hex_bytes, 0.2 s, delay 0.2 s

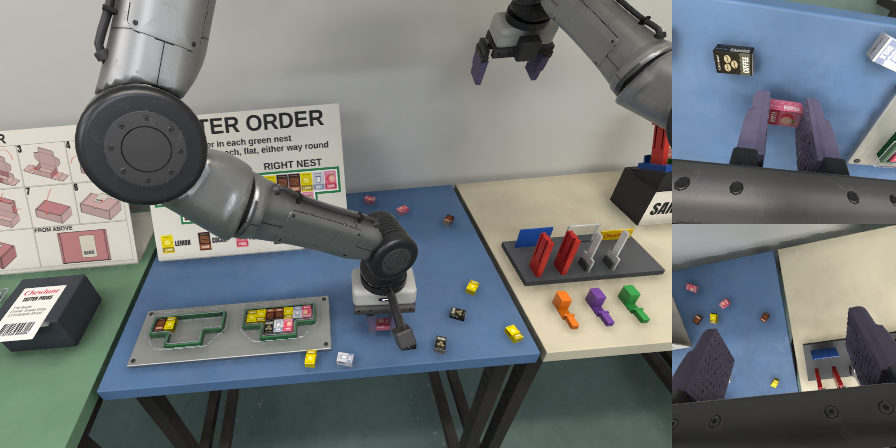R 302 252 743, -2 93 37, 100 0 6, 94. L 45 542 405, 0 100 1, -100 0 0, 25. Base. Camera 576, -4 63 78, 100 6 0

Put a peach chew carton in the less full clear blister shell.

80080080080080080000081F9BE7B58027FF9EACA0800800800
